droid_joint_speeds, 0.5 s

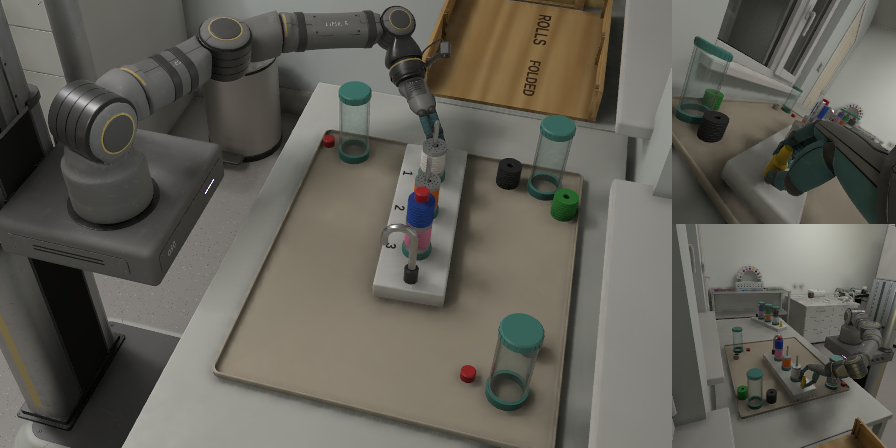R joints -71 87 -77 41 20 84 116, 539 294 64, 40 -19 -89, 25 -92 31, 15, tips 13 25 104, 20 53 105, 5 52 105. Torso joints 468. Base. Camera 687 -839 969, -20 68 -70, 96 28 0

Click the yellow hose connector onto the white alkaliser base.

[0.04, 0.08, 0.03, -0.08, 0.01, -0.01, 0.07, 1.00, 0.004, 0.022, -0.020, -0.003, -0.013, -0.008, -0.001, -0.015, -0.011, -0.001, 0.000, 0.000, 0.000]
